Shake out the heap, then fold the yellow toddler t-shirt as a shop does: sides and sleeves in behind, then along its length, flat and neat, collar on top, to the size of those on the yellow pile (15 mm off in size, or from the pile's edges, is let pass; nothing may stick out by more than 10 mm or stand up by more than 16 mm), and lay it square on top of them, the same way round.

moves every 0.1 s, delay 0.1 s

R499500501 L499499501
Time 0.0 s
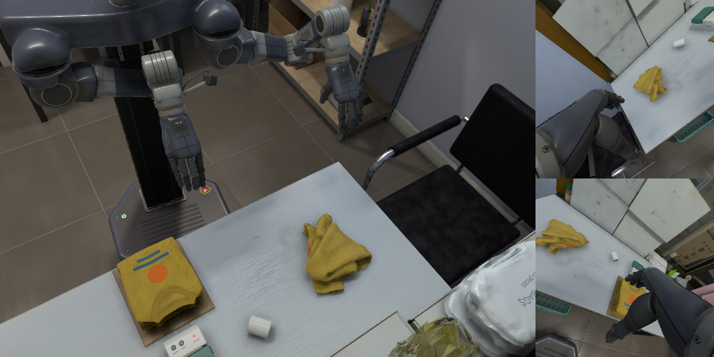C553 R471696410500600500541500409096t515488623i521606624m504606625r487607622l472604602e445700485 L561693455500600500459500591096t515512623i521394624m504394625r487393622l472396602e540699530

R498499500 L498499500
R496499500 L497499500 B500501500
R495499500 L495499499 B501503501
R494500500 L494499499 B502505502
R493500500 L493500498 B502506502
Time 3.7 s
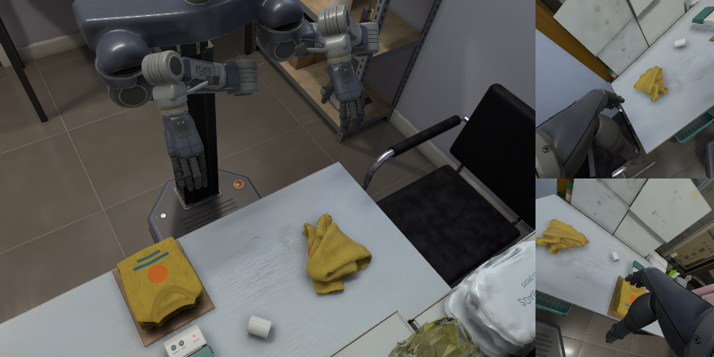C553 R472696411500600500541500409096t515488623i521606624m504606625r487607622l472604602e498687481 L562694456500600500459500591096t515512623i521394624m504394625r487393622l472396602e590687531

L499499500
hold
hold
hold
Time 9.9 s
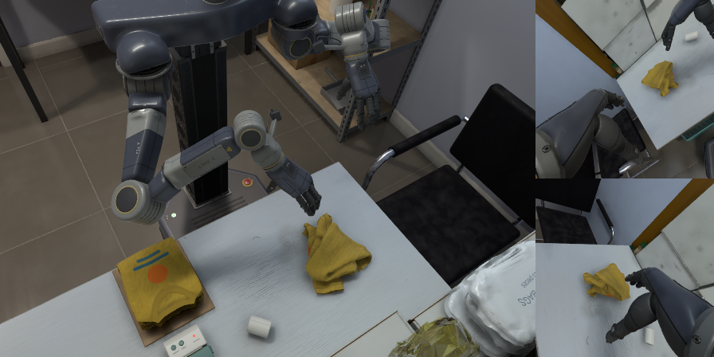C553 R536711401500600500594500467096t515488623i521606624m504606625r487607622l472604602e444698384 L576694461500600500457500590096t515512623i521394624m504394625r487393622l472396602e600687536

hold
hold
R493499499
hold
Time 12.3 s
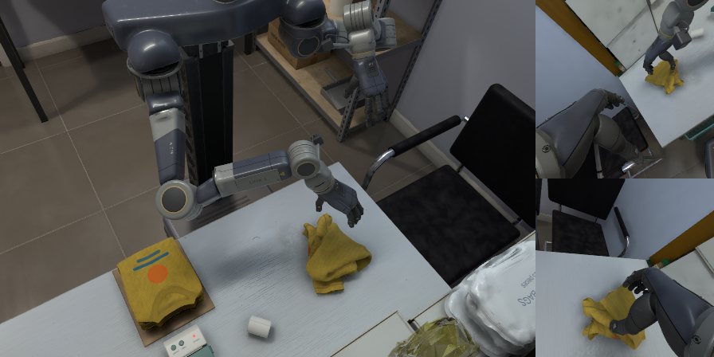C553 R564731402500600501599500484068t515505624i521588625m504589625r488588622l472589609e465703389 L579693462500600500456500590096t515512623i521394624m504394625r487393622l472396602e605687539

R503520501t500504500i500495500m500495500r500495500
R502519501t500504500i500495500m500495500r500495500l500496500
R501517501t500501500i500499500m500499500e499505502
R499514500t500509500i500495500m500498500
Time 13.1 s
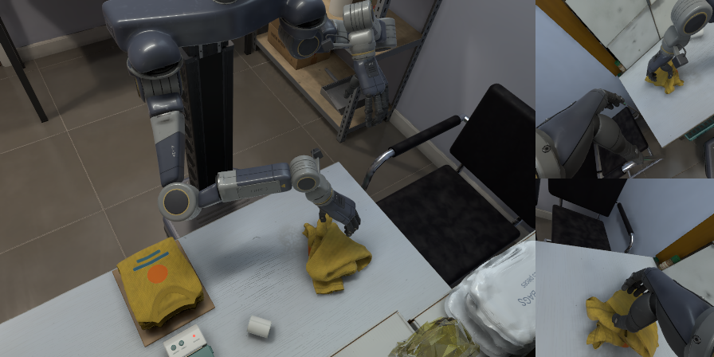C553 R567743403500600500599500484048t515516624i521579625m504581625r488581622l472583609e465708392 L579693462500600500456500590096t515512623i521394624m504394625r487393622l472396602e605687538

hold
R498502500500499500500
R498506500
R499510500
R499512501499500500500
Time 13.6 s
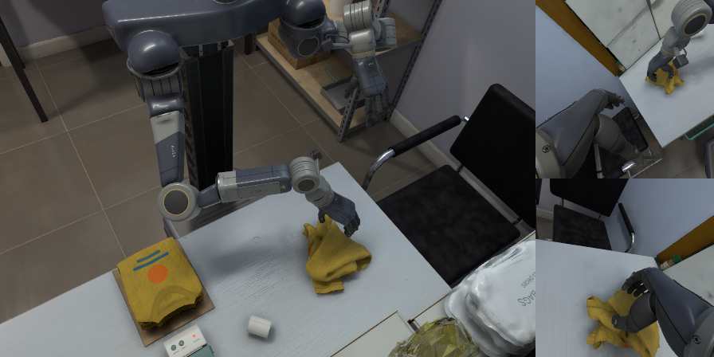C553 R566745403500600501599500485052t515514624i521580625m504581625r488581622l472583609e465709392 L579693462500600500456500590096t515512623i521394624m504394625r487393622l472396602e605687538

R499513501
R499513501
R498511500
R498508500
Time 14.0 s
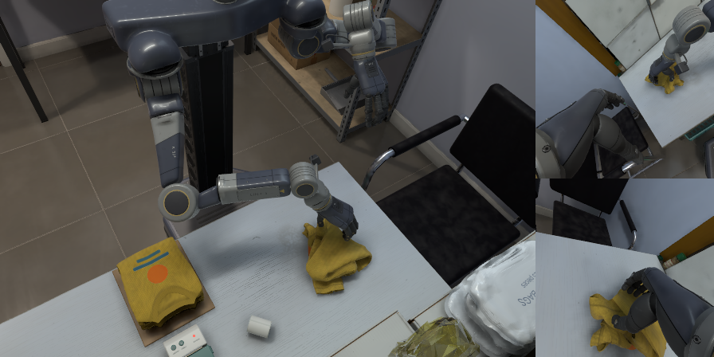C553 R567750403500600500599500485052t515513624i521580625m504581625r488581622l472583609e464712394 L579693462500600500456500590096t515512623i521394624m504394625r487393622l472396602e605687538

R499504500
hold
hold
hold
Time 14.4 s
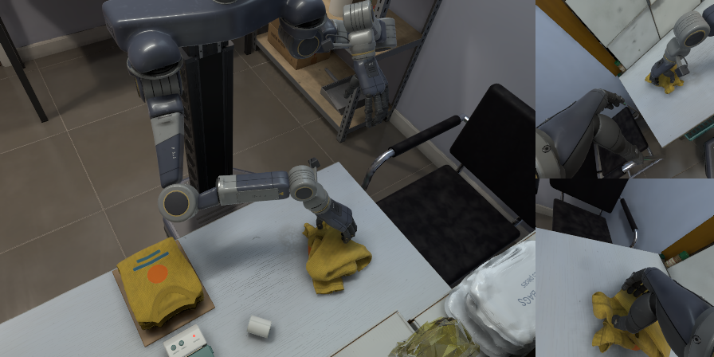C553 R566753403500600500599500485052t515513624i521580625m504581625r488581622l472583609e464713394 L579693462500600500456500590096t515512623i521394624m504394625r487393622l472396602e605687538

Rt500504500i500498500m500499500r500494500l500494500
Rt500512499i500494500m500497500
Rt501519497i500490499m500494499
Rt501517497i500490499m500493499r500496500l500496500
Rt501511498i500492499m500493499r500494500l500495500
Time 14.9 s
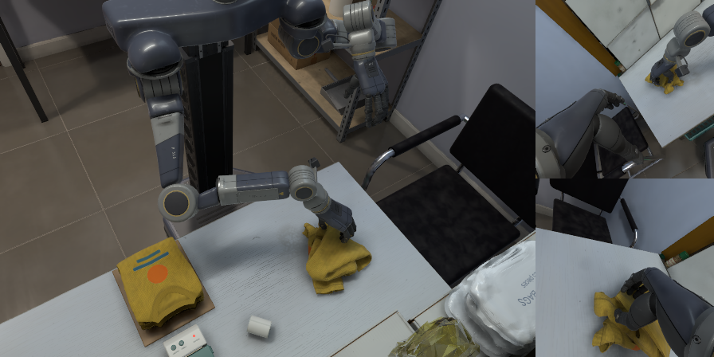C553 R566753403500600500599500485031t516528623i521572625m504576625r488575622l472577609e464713394 L579693462500600500456500590096t515512623i521394624m504394625r487393622l472396602e605687538

Rt500502500i500496500r500493500l500494500
Rt499498501m500497500r500494500l500494500
Rt499496501m500498500r500495500l500495500
Rt499497501l500496500
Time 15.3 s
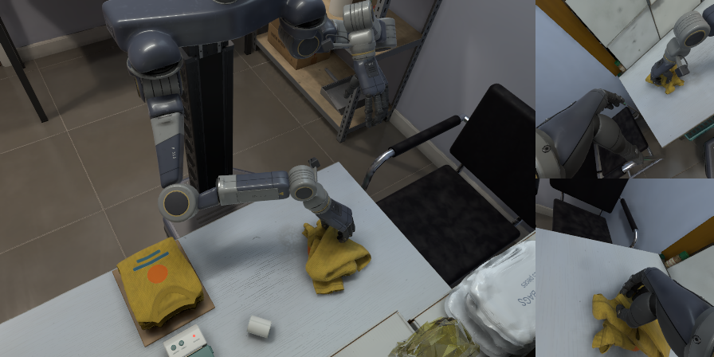C553 R566753403500600500599500485021t516533622i521567625m504570624r488567622l472570609e464713394 L579693462500600500456500590096t515512623i521394624m504394625r487393622l472396602e605687538

Rt500497501i500501500r500498500
Rt500502500i500498500m500498500
Rt501509498i500495499m500496500r500499500
Rt502518494i500490498m500494499r500499500l501499500
Rt502523491i500487496m500492498r500498500l501498500
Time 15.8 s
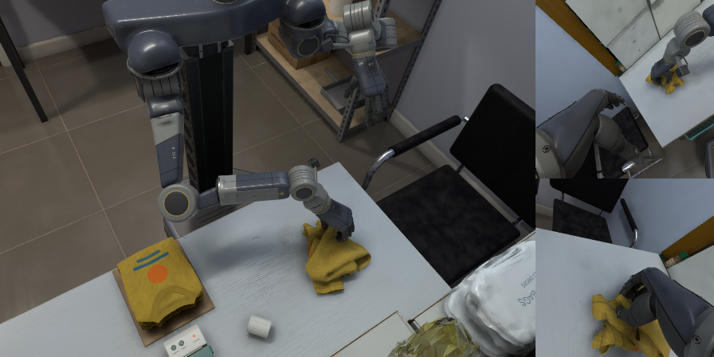C553 R566753403500600500599500485018t516533623i521565624m504568624r488565622l472567609e464713394 L579693462500600500456500590096t515512623i521394624m504394625r487393622l472396602e605687538

Rt502520491i500488496m500492498r500497500l500497500
Rt502515494i499489497m500494499r500496500l500497500
Rt502515493i499488496m500495499l500497500
Rt502516492i499486495m500494498r500497500l500497500
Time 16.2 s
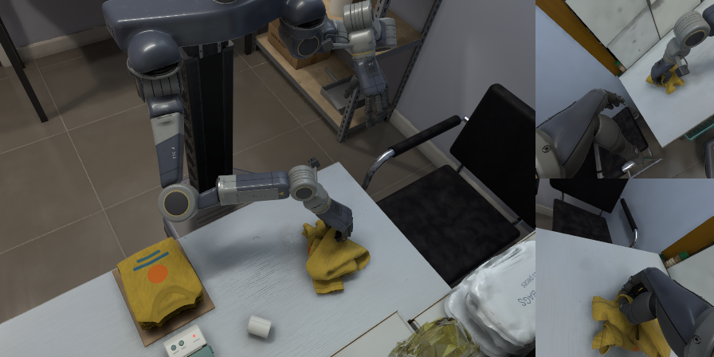C553 R566753403500600500599500485000t516546619i521560624m504561623r488562622l472564609e464713394 L579693462500600500456500590096t515512623i521394624m504394625r487393622l472396602e605687538

Rt502517492i499484495m500493498r500497500l500496500
Rr500497500
Rt503518491m500493498
Rt503519490i500483493m501492497r500497500l500498500
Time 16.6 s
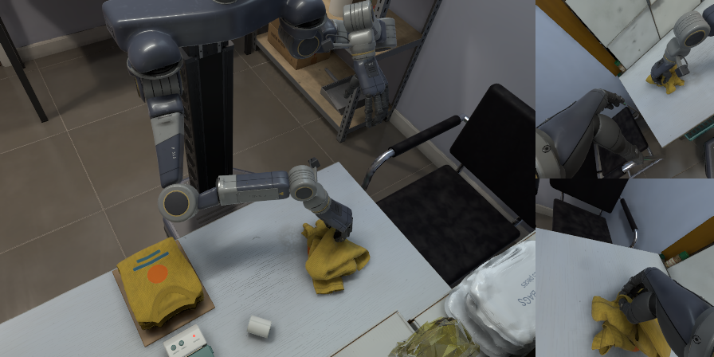C553 R566753403500600500599500485000t516545620i520560625m504559624r488558622l472559609e464713394 L579693462500600500456500590096t515512623i521394624m504394625r487393622l472396602e605687538

Rt503520490
Ri500482493
Rm500492497l500499500
Rr500499500
Rt502521490l500499500
hold
Rm500491496r500499500
Rt502521489i497481493r500498500l500499500
hold
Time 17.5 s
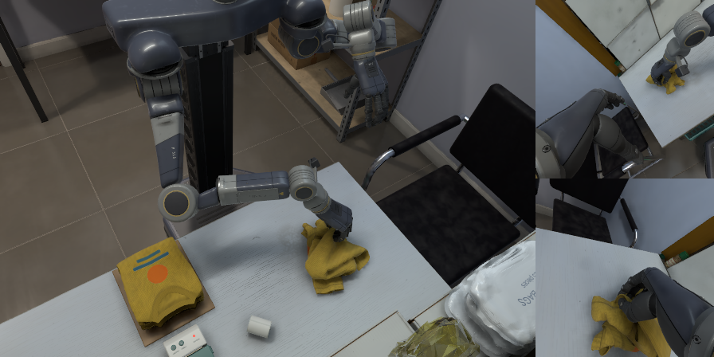C553 R566753403500600500599500485000t517546621i522560625m504559625r488555622l472556609e464713394 L579693462500600500456500590096t515512623i521394624m504394625r487393622l472396602e605687538

Ri498480492
Rt503522488m501491496l500499500
hold
R499496500
R499490500
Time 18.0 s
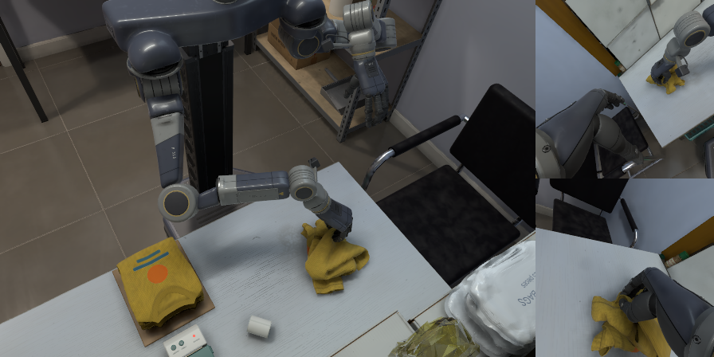C553 R566753403500600500599500485000t515546621i518561626m504559625r488553622l472555609e464713394 L579693462500600500456500590096t515512623i521394624m504394625r487393622l472396602e605687538

R499485500
R498482500500501500500
R498480500e503489494
R498478500500501500500
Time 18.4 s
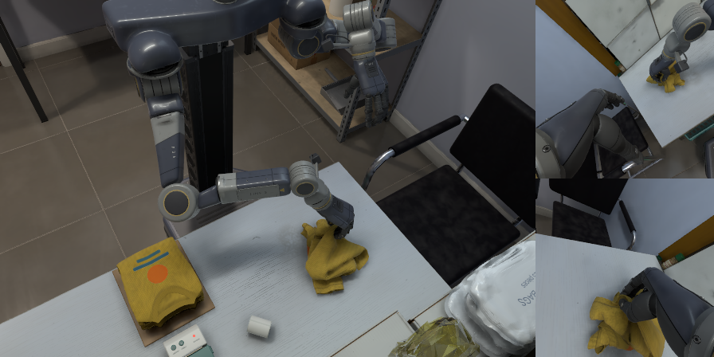C553 R566747402500600500599500485000t515546621i518561626m504559625r488553622l472555609e464711393 L579693462500600500456500590096t515512623i521394624m504394625r487393622l472396602e605687538

R498476500
R498475500500502500500
R497474499500503500500
R496474499500504499500
